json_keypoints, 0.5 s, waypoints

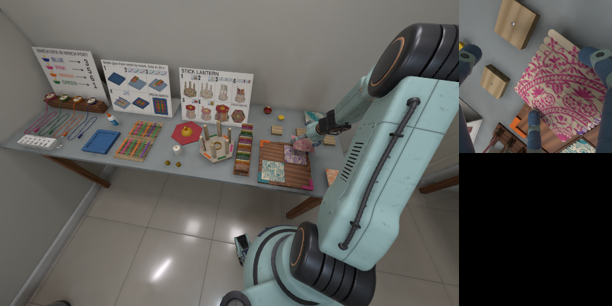R 440 -322 90, 41 -10 -90, -81 41 -42, 117, tips 0 -73 147, 56 29 148, -56 29 148. Base. Camera 40 193 725, 53 -13 -84, -24 -97 0
{"arm": {"points": [390.5, -309.0, 198.6, 495.5, -349.7, 118.5, 384.6, -293.3, 61.4], "thumb": [0.0, -73.3, 146.5], "index": [55.8, 29.3, 148.4], "middle": [-55.5, 29.5, 148.4]}, "base": [0.0, 0.0, 0.000]}

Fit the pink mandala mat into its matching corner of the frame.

{"arm": {"points": [348.7, -242.1, 195.8, 391.8, -341.6, 116.1, 346.6, -242.5, 61.2], "thumb": [0.0, -73.4, 146.5], "index": [43.9, 27.4, 149.3], "middle": [-43.8, 26.6, 149.3]}, "base": [0.0, 0.1, 0.000]}
